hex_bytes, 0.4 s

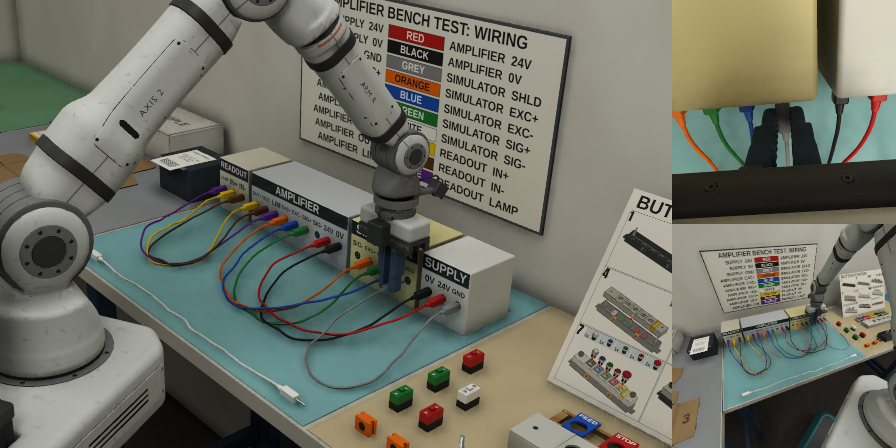R 112 642 1263, 0 100 0, 66 0 -75, 11. Base. Camera 700, 2 40 92, 100 -4 0

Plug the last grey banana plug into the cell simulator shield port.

8AF8057F5800800800FFF800800800
